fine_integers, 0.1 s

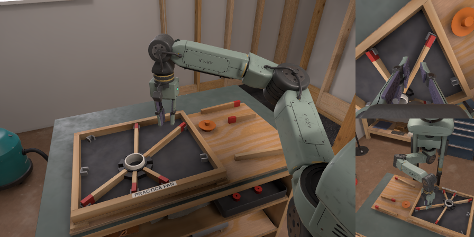R 748 36 100, 0 0 -100, -74 -67 0, 25. Base. Camera 157 365 545, 71 -45 -55, -55 -83 -3
74759,3607,10043,-28723,12696,16,2517,0,0,0

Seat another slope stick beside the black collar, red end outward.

73512,-2015,10043,-27440,15270,14,2507,-21,-3,1
